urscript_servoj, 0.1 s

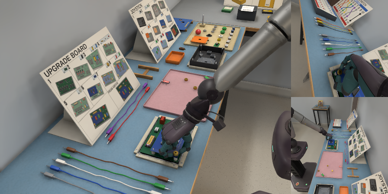R joints -15 18 15 117 18 10 -31, 445 254 29, -1 -1 -100, 75 67 -1, 11, tips 17 28 107, 18 65 108, 6 43 74, -10 40 66, -22 39 59. Torso joints 596. Base. Camera 276 859 693, 33 -75 -57, -92 -39 -3
servoj([-0.2586, 0.3156, 0.2697, 2.0479, 0.3185, 0.1783, -0.5357])
rq_move(226)
set_thumb([0.017, 0.028, 0.107])
set_index([0.018, 0.065, 0.108])
set_middle([0.006, 0.043, 0.074])
set_ring([-0.010, 0.040, 0.066])
set_little([-0.022, 0.039, 0.059])
set_torso([0.596])
set_base([0.000, 0.000, 0.0000])

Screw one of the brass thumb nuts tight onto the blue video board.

servoj([0.0528, 0.3830, 0.5640, 2.0066, 0.4429, 0.2709, -0.9388])
rq_move(225)
set_thumb([0.017, 0.029, 0.107])
set_middle([0.006, 0.044, 0.073])
set_ring([-0.010, 0.040, 0.065])
set_little([-0.021, 0.040, 0.059])
set_base([0.000, 0.000, 0.0001])
